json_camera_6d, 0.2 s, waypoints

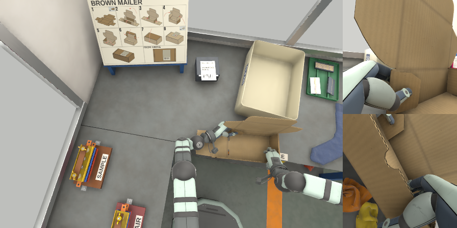R 448 216 965, 19 29 94, 3 -96 29, 60, tips 12 3 106, 17 76 107, 3 76 106, -10 72 105. L 314 85 995, 93 23 30, -27 95 13, 1, tips 17 -35 102, 19 -51 106, 8 -47 105, -10 -39 100. Base. Camera 1827, 0 -33 -94
{"right": {"position": [0.448, 0.216, 0.965], "rotation": [-0.982, 0.028, 0.188, 0.028, -0.957, 0.290], "gripper": 0.060, "thumb": [0.012, 0.003, 0.106], "index": [0.017, 0.076, 0.107], "middle": [0.003, 0.076, 0.106], "ring": [-0.010, 0.072, 0.105]}, "left": {"position": [0.314, 0.085, 0.995], "rotation": [0.252, 0.205, -0.946, -0.275, 0.952, 0.133], "gripper": 0.001, "thumb": [0.017, -0.035, 0.102], "index": [0.019, -0.051, 0.106], "middle": [0.008, -0.047, 0.105], "ring": [-0.010, -0.039, 0.100]}, "base": [0.000, 0.000, 0.000]}

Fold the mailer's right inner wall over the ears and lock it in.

{"right": {"position": [0.448, 0.216, 0.966], "rotation": [-0.981, 0.014, 0.193, 0.042, -0.958, 0.282], "gripper": 0.081, "thumb": [0.013, -0.012, 0.103], "index": [0.017, 0.087, 0.105], "middle": [0.003, 0.086, 0.105], "ring": [-0.010, 0.087, 0.103]}, "left": {"position": [0.313, 0.089, 0.998], "rotation": [0.252, 0.206, -0.946, -0.286, 0.949, 0.131], "gripper": 0.000, "thumb": [0.008, -0.060, 0.086], "index": [0.016, -0.029, 0.096], "middle": [0.005, -0.034, 0.098], "ring": [-0.010, -0.037, 0.099]}, "base": [0.000, 0.000, 0.000]}
